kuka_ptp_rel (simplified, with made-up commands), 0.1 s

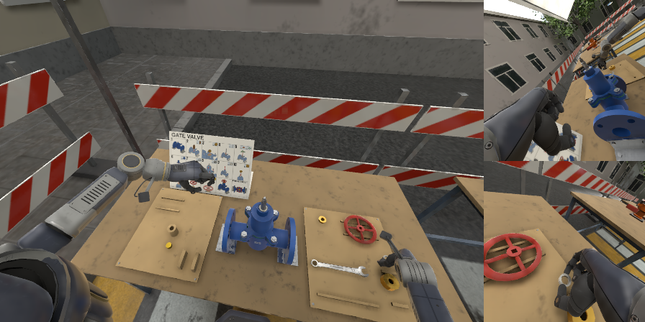R joints 101 31 -96 77 5 -44 66, 434 -482 761, 21 12 -97, 50 -87 0, 12, tips 17 28 107, 18 64 109, 6 45 65, -10 41 58, -22 41 53. L joints 75 60 -88 87 120 -60 -74, 479 201 998, 17 -42 -89, -33 83 -45, 13, tips 18 -27 107, 17 -67 107, 6 -43 74, -10 -40 66, -22 -39 59. Torso joints 651. Base. Camera 113 13 1515, 70 12 -70, 17 -99 0

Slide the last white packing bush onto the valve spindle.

R: GRIP(0.0)
L: GRIP(13.4)
